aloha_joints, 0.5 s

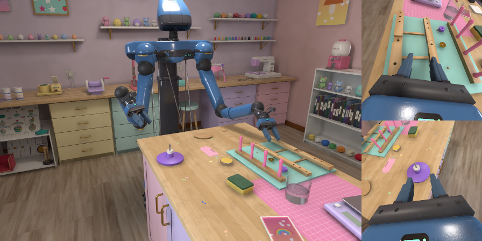R joints 34 22 123 48 -106 148, 554 -340 178, 71 39 -59, 48 -87 0, 44. L joints 14 29 85 21 -60 159, 768 311 73, 84 -11 -54, -12 -99 2, 44. Torso joints 511. Base. Camera 1719 -575 594, -89 33 -33, 35 94 -1
[0.236, 0.514, 1.477, 0.358, -1.048, 2.772, 0.47, 0.592, 0.376, 2.152, 0.846, -1.842, 2.581, 0.47, 0.511, 0.000, 0.000, 0.000]

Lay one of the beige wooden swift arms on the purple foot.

[0.279, 0.651, 1.223, 0.243, -0.887, 2.876, 0.47, 0.593, 0.376, 2.152, 0.846, -1.843, 2.581, 0.47, 0.511, 0.000, 0.000, 0.000]
